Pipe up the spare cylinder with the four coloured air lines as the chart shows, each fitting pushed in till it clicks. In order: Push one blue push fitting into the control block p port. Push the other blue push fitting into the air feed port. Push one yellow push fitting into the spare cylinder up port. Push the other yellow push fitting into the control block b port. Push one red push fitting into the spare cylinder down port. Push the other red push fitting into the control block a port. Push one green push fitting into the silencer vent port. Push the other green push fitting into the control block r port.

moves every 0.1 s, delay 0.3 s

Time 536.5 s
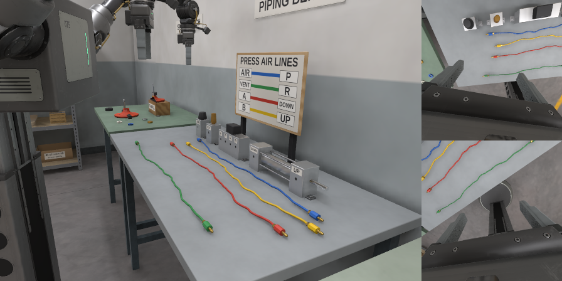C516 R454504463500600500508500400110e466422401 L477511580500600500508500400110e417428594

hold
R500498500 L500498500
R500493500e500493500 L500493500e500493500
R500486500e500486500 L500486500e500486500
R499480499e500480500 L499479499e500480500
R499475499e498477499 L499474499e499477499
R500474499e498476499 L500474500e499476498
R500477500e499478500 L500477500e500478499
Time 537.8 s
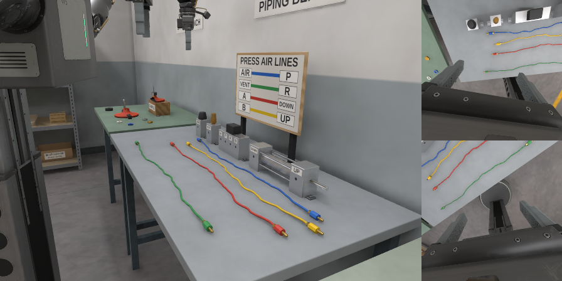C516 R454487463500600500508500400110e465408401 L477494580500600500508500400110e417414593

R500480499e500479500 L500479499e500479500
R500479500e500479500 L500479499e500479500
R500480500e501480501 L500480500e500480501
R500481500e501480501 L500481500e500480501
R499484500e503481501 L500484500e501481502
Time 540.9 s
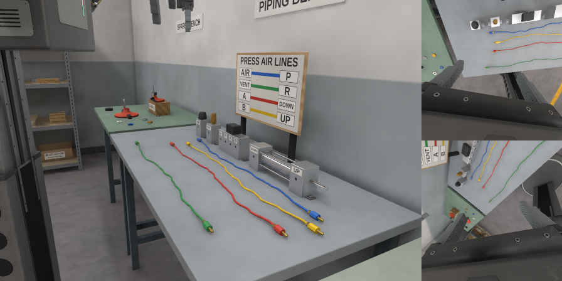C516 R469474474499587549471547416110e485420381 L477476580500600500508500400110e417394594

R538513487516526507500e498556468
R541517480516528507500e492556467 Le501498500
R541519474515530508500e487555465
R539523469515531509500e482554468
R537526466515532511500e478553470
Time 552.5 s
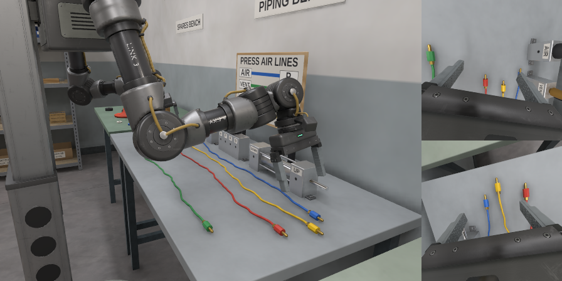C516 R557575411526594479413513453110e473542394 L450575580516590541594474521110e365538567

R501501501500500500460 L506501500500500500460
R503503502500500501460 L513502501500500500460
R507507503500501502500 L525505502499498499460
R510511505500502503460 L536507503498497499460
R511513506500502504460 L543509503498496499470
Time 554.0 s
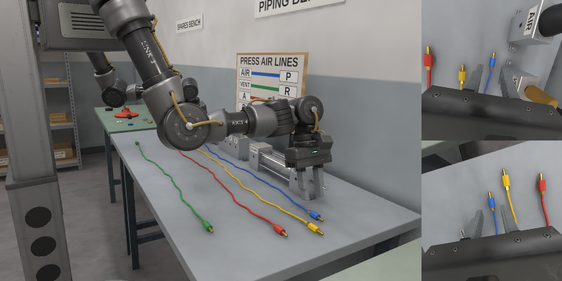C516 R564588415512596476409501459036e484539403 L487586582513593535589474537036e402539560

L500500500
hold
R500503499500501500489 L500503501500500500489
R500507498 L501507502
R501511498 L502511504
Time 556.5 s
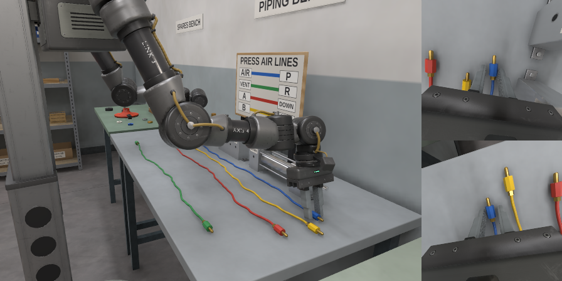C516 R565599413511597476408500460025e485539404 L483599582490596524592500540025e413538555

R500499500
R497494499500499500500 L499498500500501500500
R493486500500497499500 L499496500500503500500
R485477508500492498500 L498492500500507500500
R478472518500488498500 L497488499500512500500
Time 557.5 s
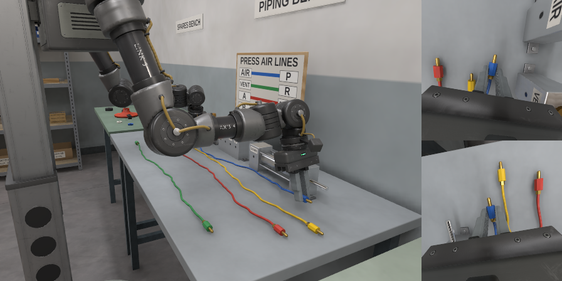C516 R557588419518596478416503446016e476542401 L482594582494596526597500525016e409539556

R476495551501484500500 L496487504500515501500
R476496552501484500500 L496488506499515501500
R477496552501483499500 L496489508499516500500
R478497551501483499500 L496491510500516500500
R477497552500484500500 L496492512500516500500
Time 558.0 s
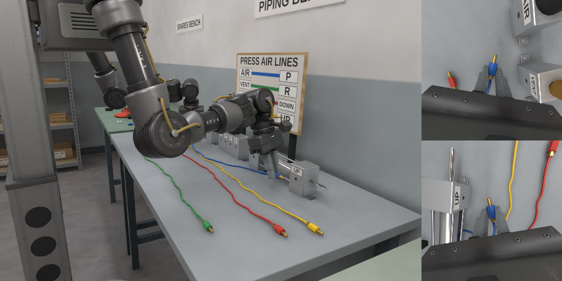C516 R545584445525596485435505424016e473543403 L480587583501596527600500497016e403541555

R477497552500484500500 L496494513500515500500
R477498552500484500500 L495496513500515500500
R478498552500484501500 L496497514500516500500
R478498552500484501500 L497497514500516500500
R478499551500484501500 L497498514500516500500
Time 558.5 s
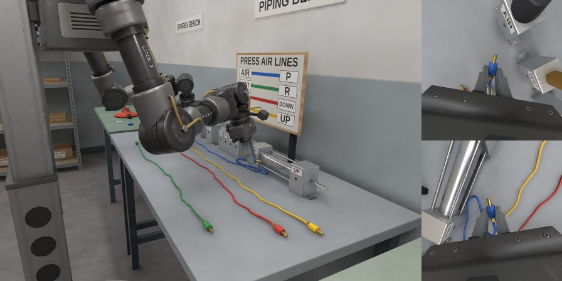C516 R533583472530595492460505409016e475543412 L478583588508596525595500469016e401542552

R478499552500483500500 L496499514500516500500
R478499551500483500500 L497500514500515500500
R478500552500484501500 L498501514500515500500
R478501552499484501500 L499504513500516500500
R479500552499484501500 L500507512500516500500
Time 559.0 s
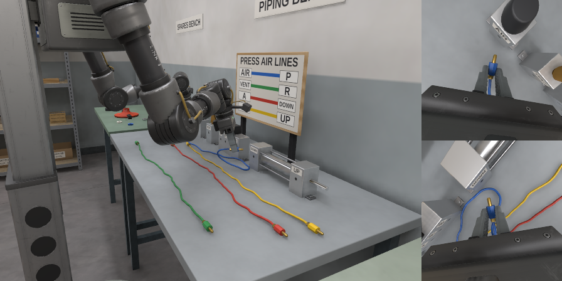C516 R522582499530595500488504401016e477542427 L476582595515596521582499443016e402543549

R479502552499484501500 L502510510500516501500e506496510
R480504551499484501500 L504511507500516500500e505495512
R485509544499483501500 L503511504500515500500
R491512535499484502500e502484529 L503510502500515500500
R497513520499487502500 L502506501500512500500
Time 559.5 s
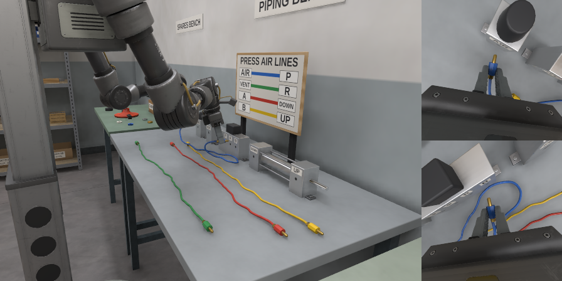C516 R511583526528596507517502401016e477536447 L476584602520597516563500422016e405542550

R501511509499490501500 L502503500500509500500
R502507501500495501500 L501501499500505500500
hold
R500500499
hold
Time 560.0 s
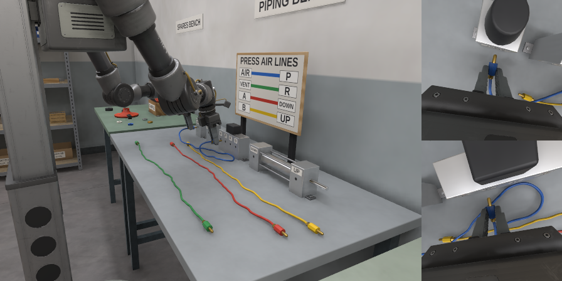C516 R507588541524597510541499409016e478529461 L478589603524597511543500410016e406540554

hold
hold
L500500500
hold
hold
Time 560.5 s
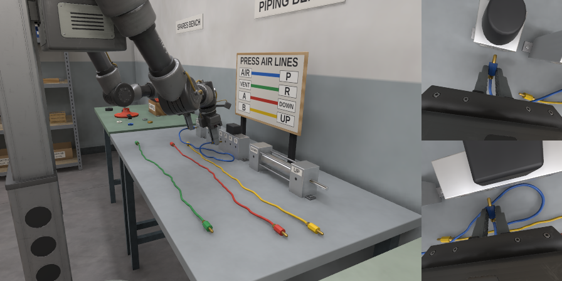C516 R507589541523597511542500409016e478529461 L478589603524597511542500409016e406540555

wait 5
R504500498 L500500504500501499500
R507500497 L501500507
R508500498 L502500507501500499500
R507500501 L504500504
R508500502 L506500504
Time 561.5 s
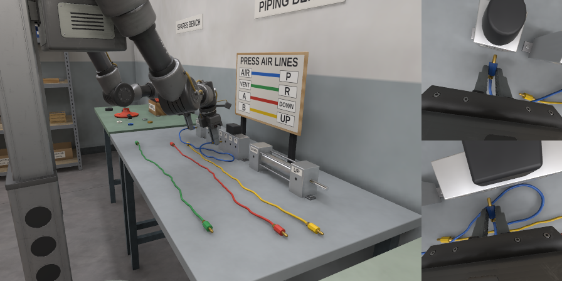C516 R508589541523597511542500409016e478529460 L478589604524596511542500409016e406540555

R509499504 L509499505
R511499506 L511499506
R513500506 L514500507
R516500507 L516500508
R516500507 L516500508
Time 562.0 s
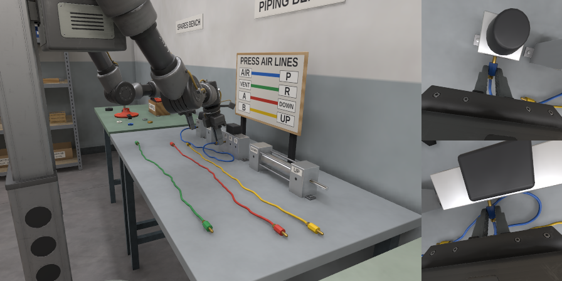C516 R512589541523597511542500409016e480528461 L480589606525596511541500409016e407538558

R515500508 L515500508
R512500506 L511500506
R507500503 L508500503
R502500501 L503500501
R500500500 L501500500
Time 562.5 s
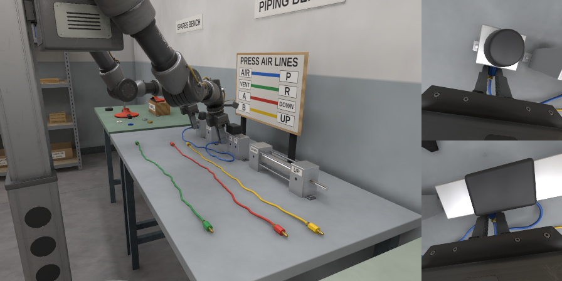C516 R514589543522597510542500409016e482525465 L483589608523597510542500409016e410536562

R498500499 L499500500
L499500499
hold
hold
R498500499 L499500500
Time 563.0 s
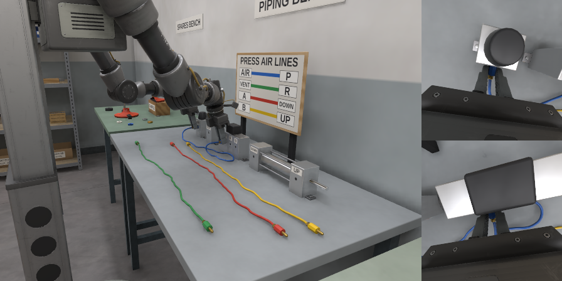C516 R514589543523597511542500409016e481526463 L483589608524596511542500409015e409537560

hold
R498500499500499500521 L499500500500500500521
hold
R498500498 L499500499
hold
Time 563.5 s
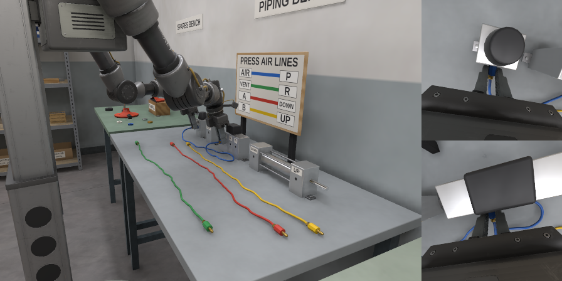C516 R515589543523597511542500409016e481527463 L483589608525596511542500409015e408537560

hold
hold
R499497500500501500500 L500499500
R497490498501502499500 L499497500500499500500
R497483488501505499500 L498493498500496499500
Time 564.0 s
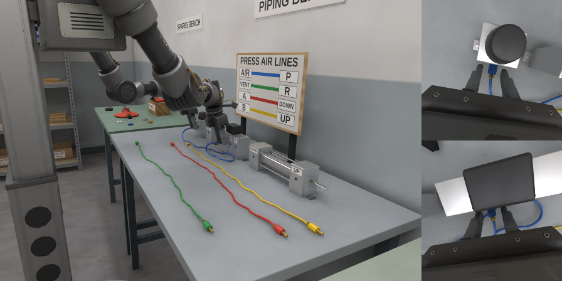C516 R514589542523597511543500410037e481527462 L482589608525596511542500409036e408537560

R501480472501510499500 L496488497499492499500
R508482457502514499500 L495485495499488499500
R513489448502516499500 L495484493500486500500
R517495444501518499500 L495487490500486500500
R519498445501518499500 L496489488500486499500
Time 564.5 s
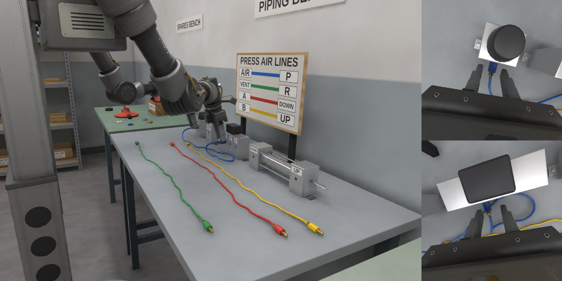C516 R513583537525596511536501407037e479531457 L481586607525596512547499412036e408538557

R519500446501518499500 L497493486500486499500
R519501445500518499500 L497496484500486499500
R520501444500517499500 L498498483499486499500
R520501445501517500500 L498500482499486499500
R519502446501517500500 L499501482500486500500
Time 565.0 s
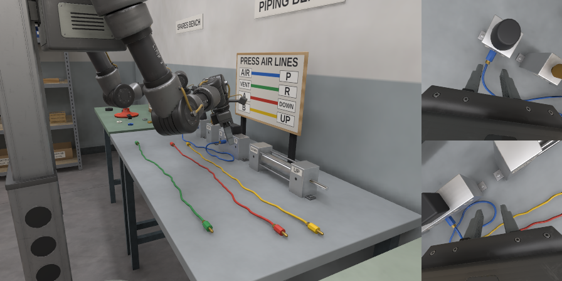C516 R521579510529596506506504400037e477540436 L479580602523596518567498426036e407541550

R519502446500518500500 L498502483500486500500
R519502445500518500500 L499502483499485499500
R520503445500517500500e493502474 L499502483499485499500
R520503445499517499500e494501477 L499503482500486499500
R520503447499517500500e495500479 L500503482500487499500
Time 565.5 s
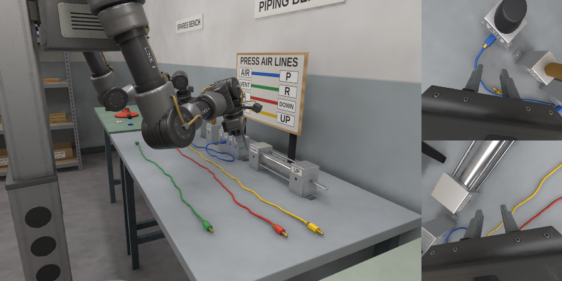C516 R531580482530595498475506403037e474543418 L478580593519596523584497446036e401543549

R520503446500518500500e496500480 L499503483499486499500
R520503445500518501500 L499503483499485499500
R519503446499517501500 L500504482499486499500
R519503447499517501500 L500504483500486499500
R520504445499518501500 L500505483500486499500
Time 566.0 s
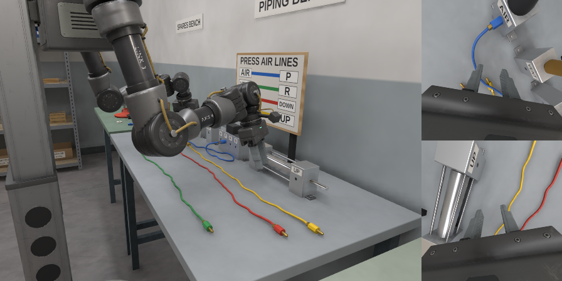C516 R541582453527596489447506416037e471544406 L478581584514596526595494469036e397543550

R520505446500517501500 L500505483499486499500
R520505447500517501500 L500505484499486499500
R519505447499517501500 L499506484499486500500
R518505450499517501500 L499507485500486500500
R516505457499517502500 L500507487500486499500
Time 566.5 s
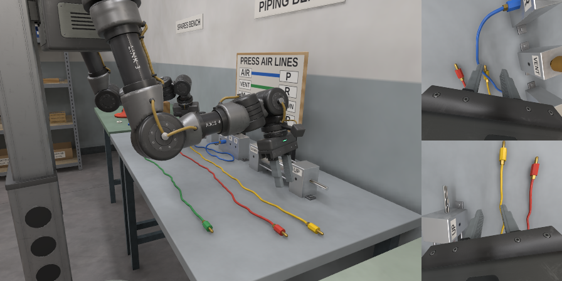C516 R551584425520596482423504436037e471543401 L477584575509596528600492494036e396543552

R512505467500516502500 L500506492500487499500
R508505479499513501500 L500505496499490499500
R503504490499508501500 L500503498499494500500
hold
hold
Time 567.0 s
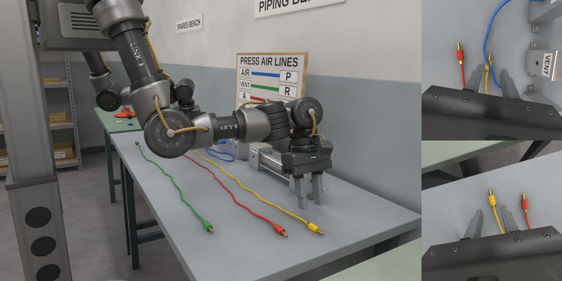C516 R559587401511597477408501462037e478541397 L477587568503596529598491520036e398542553

hold
R499505500500498500500 L502500491501500498489
R499510499500497500500 L505501482502500497500
R499515499500496500500 L507504474501500498500
R500517500500495500500 L508508470
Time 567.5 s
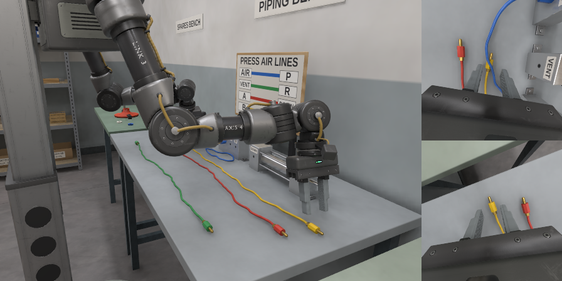C516 R560588399508597475405500469037e479540397 L477588567501596529596492525036e399542553

R499519501500494500500 L506518476498500502500
R500517500500494500500 L503526489498500505500
R500512500500495500500 L501524497497500507500
R500507501500497499500 L500516500497501507500
R499504501 L499507504498501505500
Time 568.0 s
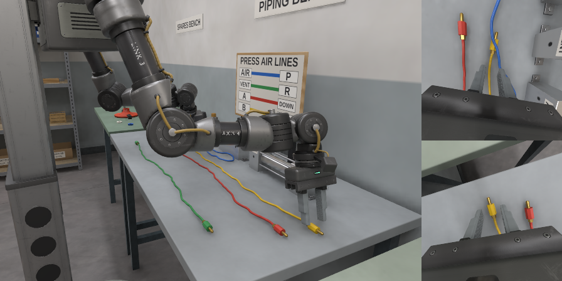C516 R560595398510597476408500461037e478540398 L480592556503596529596490525025e402542551

L497502510
L496500514
L495500517
L495500518
L495500518
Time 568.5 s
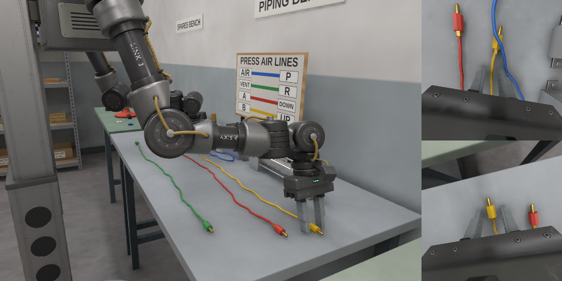C516 R560599399512596476410500457037e477541398 L480599557493596526597500524025e406542548

L495500517
L495500516
L496500512
L498500508
L499500504
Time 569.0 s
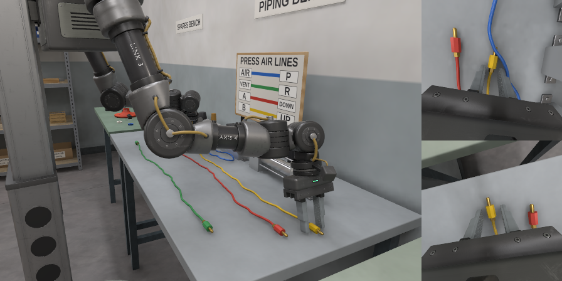C516 R560599399512596476410500457037e477541398 L478599566494596526597500525025e404542551

hold
hold
hold
R500499500500500500464 L500499500500500500475
hold
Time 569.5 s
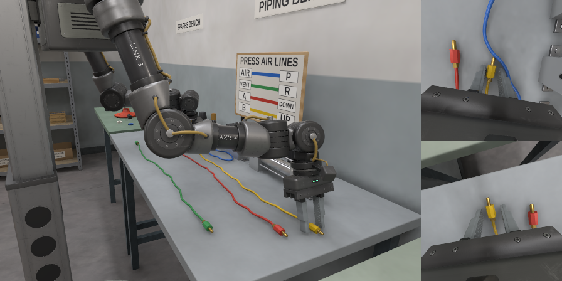C516 R560599399512596476410500457037e477541398 L477599569494596526597500524025e403542552

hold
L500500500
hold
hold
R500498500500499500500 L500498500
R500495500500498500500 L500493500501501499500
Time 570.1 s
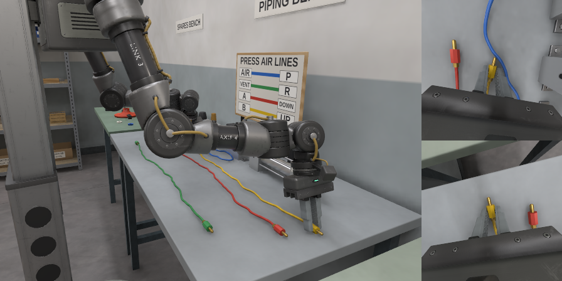C516 R560599399512596476410500457016e477541398 L477599569494596526597500524016e403542552

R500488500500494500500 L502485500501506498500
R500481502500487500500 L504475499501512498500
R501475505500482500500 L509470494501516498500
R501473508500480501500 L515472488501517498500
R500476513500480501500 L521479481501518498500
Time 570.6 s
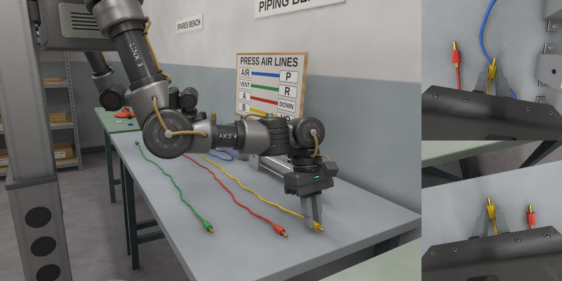C516 R560596399513596477413500451016e476541397 L477595569497596527598498519016e402542552

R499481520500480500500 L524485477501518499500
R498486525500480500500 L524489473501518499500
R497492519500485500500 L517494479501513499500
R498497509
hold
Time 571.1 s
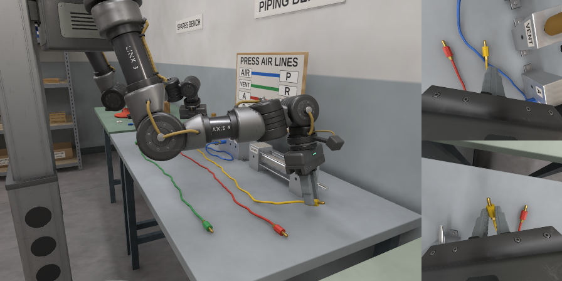C516 R560584405520596483435500424016e473543400 L487583561509595529599495488000e404542551

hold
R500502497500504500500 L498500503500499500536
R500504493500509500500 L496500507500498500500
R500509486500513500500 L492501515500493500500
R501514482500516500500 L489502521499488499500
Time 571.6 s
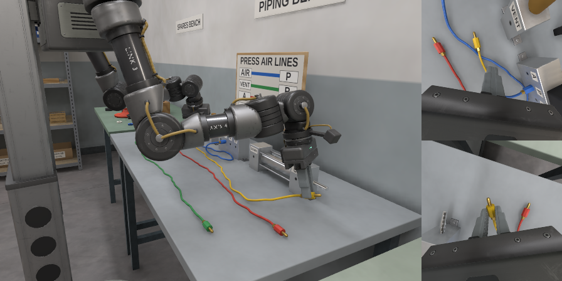C516 R559583409522596485442500418016e472543403 L490582557512595528598494479000e407541550

R501519481500517500500 L487504524499484499500
R501521484500517500500 L488506524499483499500
R501521488500517500500 L489508521499483499500
R501519493500517499500 L491510517499483499500
R500513497500514499500 L495509509499486499500
